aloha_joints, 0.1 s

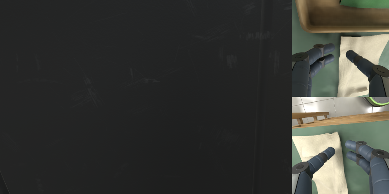R joints -57 16 80 -53 -101 -89, 432 113 56, 16 -14 -98, -73 65 -22, 20, tips 0 -19 146, 12 18 147, -12 18 146. L joints 20 9 89 47 -74 114, 585 300 55, 16 -14 -98, 73 -65 21, 20, tips 0 19 146, 12 -18 146, -12 -18 147. Torso joints 667. Base. Camera -263 -30 635, 93 11 -35, 7 -99 -12
[0.356, 0.164, 1.558, 0.813, -1.286, 1.997, 0.16, 0.000, 0.019, 0.146, 0.012, -0.018, 0.146, -0.012, -0.018, 0.147, -1.003, 0.286, 1.394, -0.926, -1.760, -1.558, 0.16, 0.000, -0.019, 0.146, 0.012, 0.018, 0.147, -0.012, 0.018, 0.146, 0.667, 0.000, 0.000, 0.000]

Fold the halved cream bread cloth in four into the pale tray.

[0.318, 0.192, 1.592, 0.743, -1.324, 2.079, 0.16, 0.000, 0.020, 0.146, 0.012, -0.018, 0.146, -0.012, -0.018, 0.147, -0.965, 0.279, 1.475, -0.889, -1.775, -1.629, 0.16, 0.000, -0.019, 0.146, 0.012, 0.018, 0.147, -0.012, 0.019, 0.147, 0.667, 0.000, 0.000, 0.000]
